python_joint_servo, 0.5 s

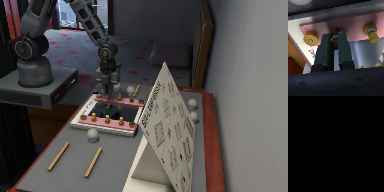R joints 0 19 129 -1 32 91, 404 1 74, -1 -1 -100, 100 0 -1, 11. Torso joints 440. Base. Camera 716 -966 599, -13 87 -47, 98 18 6
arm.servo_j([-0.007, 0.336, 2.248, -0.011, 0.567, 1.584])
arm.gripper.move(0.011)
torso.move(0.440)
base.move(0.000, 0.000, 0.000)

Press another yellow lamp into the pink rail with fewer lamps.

arm.servo_j([-0.005, 0.397, 2.244, -0.006, 0.511, 1.577])
arm.gripper.move(0.006)
